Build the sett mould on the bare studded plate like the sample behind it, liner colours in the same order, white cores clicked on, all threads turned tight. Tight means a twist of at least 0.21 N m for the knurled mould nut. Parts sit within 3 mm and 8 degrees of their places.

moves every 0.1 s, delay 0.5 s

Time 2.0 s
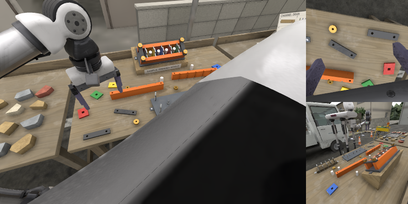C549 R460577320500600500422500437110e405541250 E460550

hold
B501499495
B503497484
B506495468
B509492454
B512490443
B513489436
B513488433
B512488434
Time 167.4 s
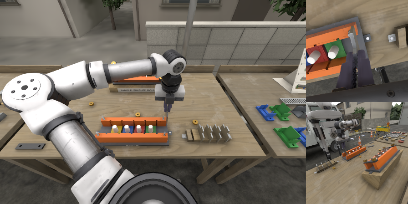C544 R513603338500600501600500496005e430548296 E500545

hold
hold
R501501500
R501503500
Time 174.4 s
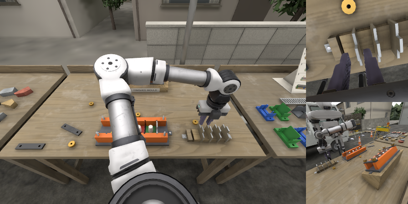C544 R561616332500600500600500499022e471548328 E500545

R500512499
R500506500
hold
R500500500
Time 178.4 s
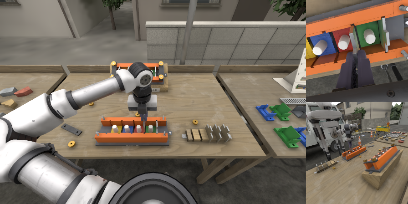C544 R491611334500600499600500499005e418561281 E500545

R500504499
R500504499
R500505500
R500505500
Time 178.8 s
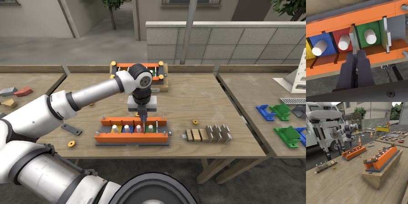C544 R491613334500600499600500499005e417562281 E500545

R500505500
R500504500
R500504500
R500505500
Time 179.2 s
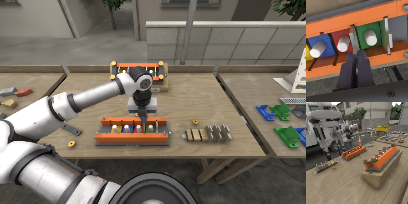C544 R491615334500600499600500499005e417563281 E500545

R500505500
R500504500
R500504500
R500505500
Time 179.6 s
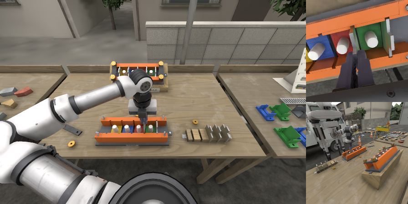C544 R491617334500600499600500499005e417564281 E500545

R500505500
R500505500
R500504500
R500504500
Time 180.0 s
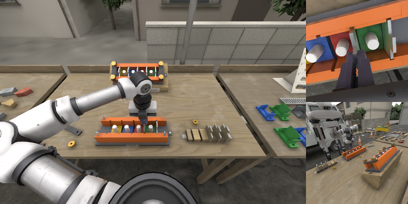C544 R491619334500600499600500499005e417565281 E500545

R500505500
R500505500
R500505500
R500504500
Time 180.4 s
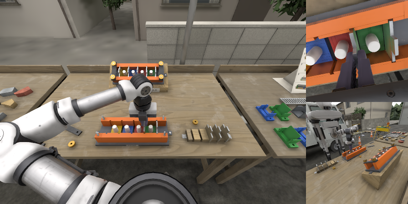C544 R490622334500600499600500499005e417566281 E500545

R500504500
hold
hold
hold
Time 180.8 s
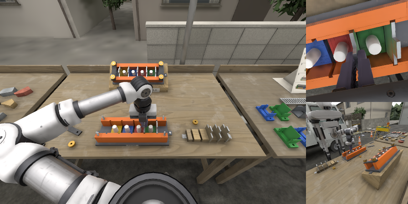C544 R490624334500600499600500499005e417567281 E500545

R500500499500500500511
hold
hold
hold
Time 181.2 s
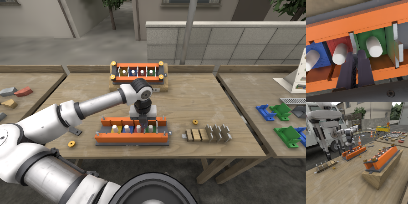C544 R491626334500600499600500499005e416568281 E500545

hold
hold
hold
hold
hold
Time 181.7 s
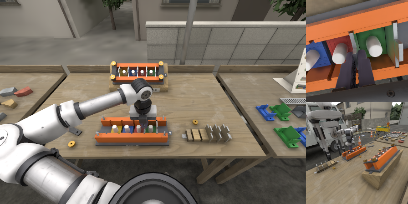C544 R491626334500600499600500499016e416568281 E500545

hold
R500498500
R501488500
R505479500500500500506
R520480500
R536486500
R545493500e522493540
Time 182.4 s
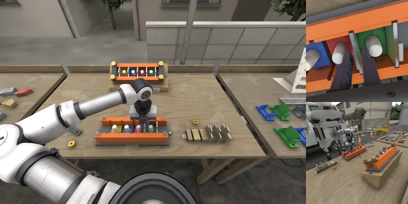C544 R491626334500600499600500499016e416567281 E500545

R549497500
R550499499
R550500499
R550499499
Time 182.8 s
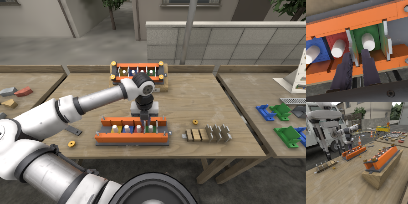C544 R497618334500600499600500499022e420562288 E500545

R550499499
R550499499
R550499499
R550499499
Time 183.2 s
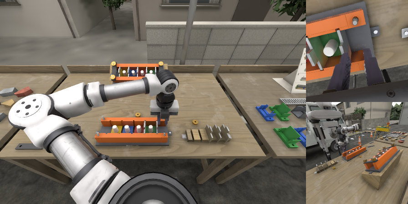C544 R518617333500600499600500499022e434559306 E500545

R550500499e546499525
R548500499e545500521
R545500499e543500517
R537499499501500500500e536499512
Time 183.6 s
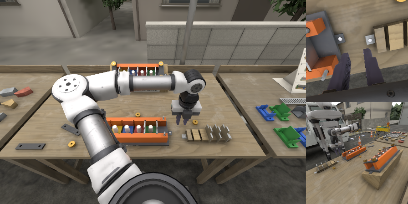C544 R540617332500600499600500499022e452556321 E500545

R528499499
R516499500
hold
hold
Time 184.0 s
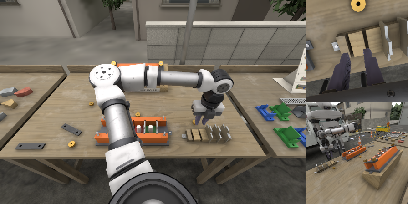C544 R561616332500600499600500499022e472555331 E500545

hold
R499509494
R499517490500500499500
R499520492
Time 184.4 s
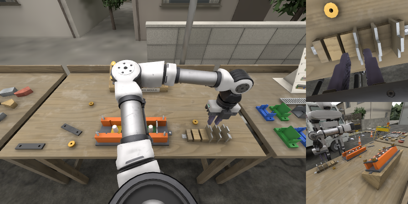C544 R571616331500600500600500499022e480554333 E500545

R500519497
R500517499
R500513499
R500507500
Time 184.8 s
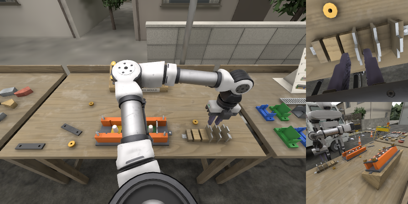C544 R571618330500600500600500499022e480556333 E500545

hold
hold
R500500500500500500478
hold
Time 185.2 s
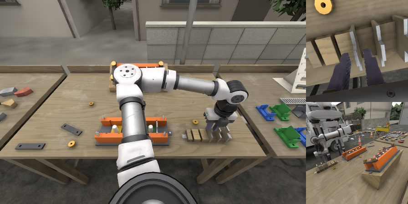C544 R571626328501600500600499499022e480559334 E500545

hold
hold
hold
hold
hold
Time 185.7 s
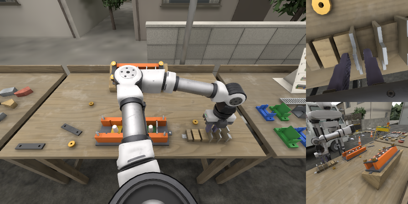C544 R571627328501600500600499499021e480559334 E500545

hold
R500490500
R497480500
R486474501
R473473502
R462477502
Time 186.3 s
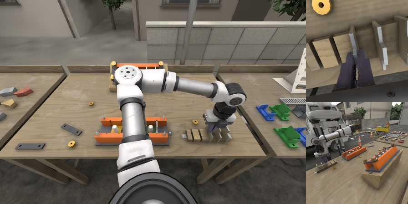C544 R571627328501600500600499499006e480559334 E500545

R455482502e455496481
R452484502e454499478
R451484503e456500475
R451484503
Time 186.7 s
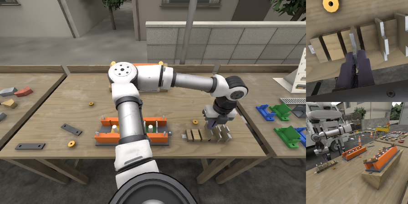C544 R565617329501600500600499499006e473554331 E500545

R451485502
R451485502
R451486502
R451490503
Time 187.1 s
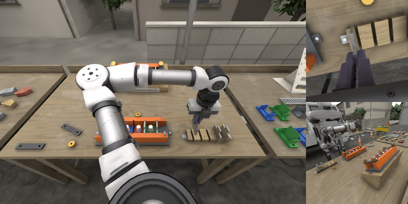C544 R544610330501600500600499499006e453554321 E500545

R450496503e468512464
R449500503e470516463
R449502502
R450503502e477504457
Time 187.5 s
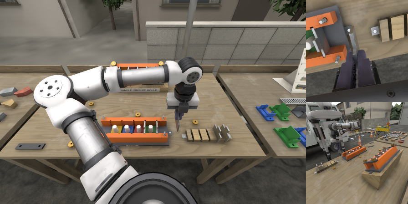C544 R523604331501600500600499499006e435554307 E500545

R450505503e481496455
R453509503e485501461
R459512502e488509469
R470515501e492512479
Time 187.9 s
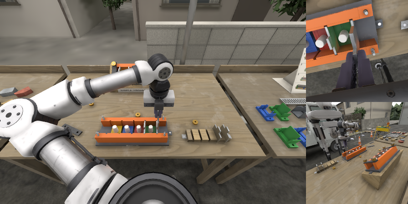C544 R501604333501600500600499499006e422561290 E500545

R481515501e495513488
R491509501500500501500e498507496
Re499502499
hold
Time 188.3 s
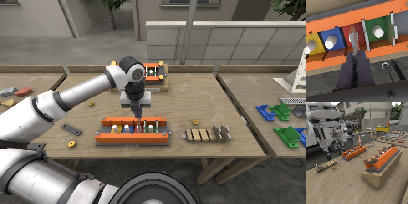C544 R481607334501600500600499499006e414562273 E500545

hold
R500501499
R500503499
R500504499
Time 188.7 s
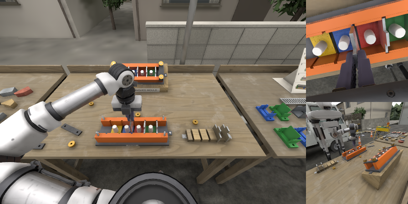C544 R476611334500600500600500499006e413565269 E500545

R500504500
R500505500
R500505500
R500505500
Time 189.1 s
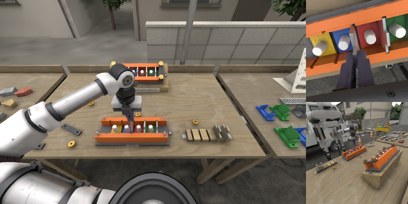C544 R476612334500600500600500499006e413566269 E500545

R500504500
R500504500
R500505500
R501505500
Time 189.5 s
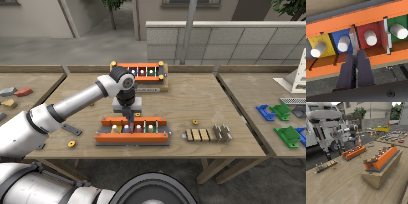C544 R476614334500600500600500499006e413567269 E500545

R501504500
R500504500
R500505500
R500505499
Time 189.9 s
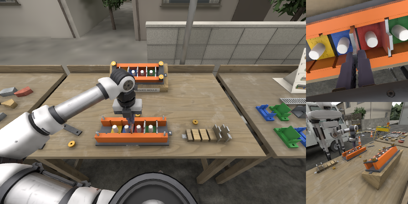C544 R476617334500600500600500499006e413568269 E500545

R500505500
R500504500
R500504500
R500505500
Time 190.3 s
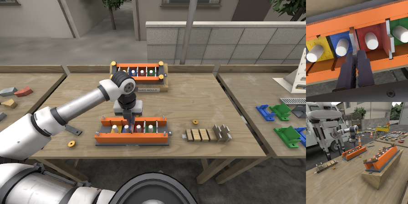C544 R476619334500600500600500499006e412569269 E500545

R500505500
R500505500
R500504500
R500504500
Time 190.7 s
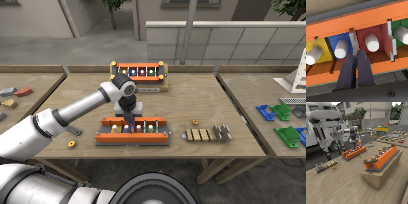C544 R476621334500600500600500499006e412570269 E500545

R500505500
R500505500
R500504500
R500503500
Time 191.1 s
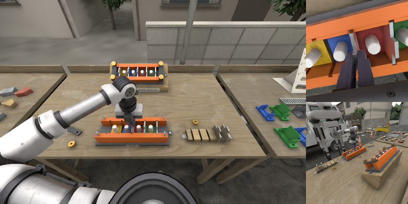C544 R476624334500600500600500499006e412571269 E500545

hold
hold
R500499500
hold
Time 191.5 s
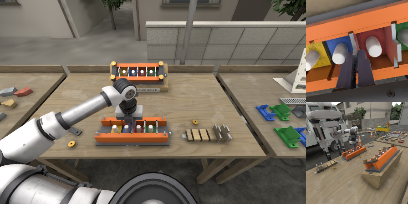C544 R476626334500600500600500499006e412572269 E500545

hold
hold
R500500500500500500510
hold
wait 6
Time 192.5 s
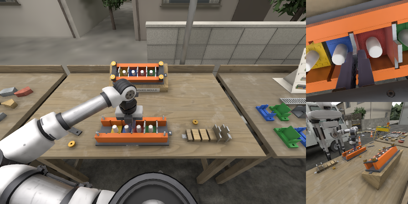C544 R476626334500600500600500499006e412572269 E500545

hold
hold
R501488500
R505478500500500500506
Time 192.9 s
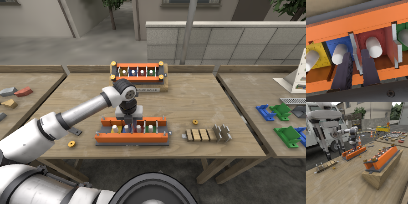C544 R476626334500600500600500499016e412572269 E500545

R520479499
R536486499
R547493500
R551498500
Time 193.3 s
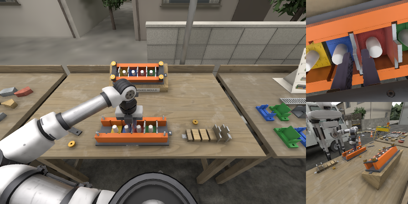C544 R476625334500600500600500499016e412571269 E500545

R551500499
R551500499
R551499499e529495544
R552499499
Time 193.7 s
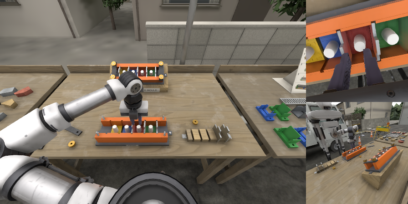C544 R487617334500600500600500499022e416565280 E500545

R552499500
R551499500
R551500499
R551500499
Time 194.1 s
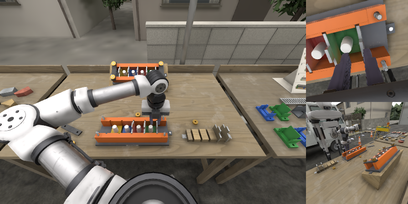C544 R509617333499600500600501499022e428562300 E500545

R551499500
R551499499
R551500499e548500524
R551499500e549502521
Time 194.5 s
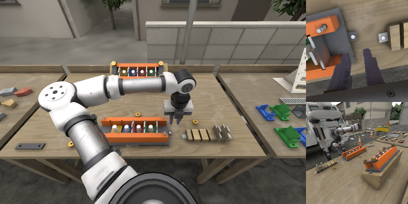C544 R532617333500600500600500499022e445558317 E500545

R550500500
R547500499
R539499499
R529499499
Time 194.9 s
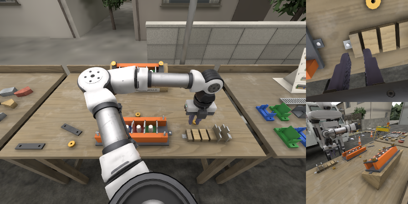C544 R554616332500600500600500499022e466556329 E500545

R516500500
hold
hold
hold
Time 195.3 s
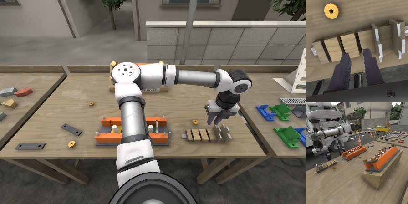C544 R575616332500600500600500499022e486556334 E500545

R500507494
R499515489501499500500
R499519491
R500519497
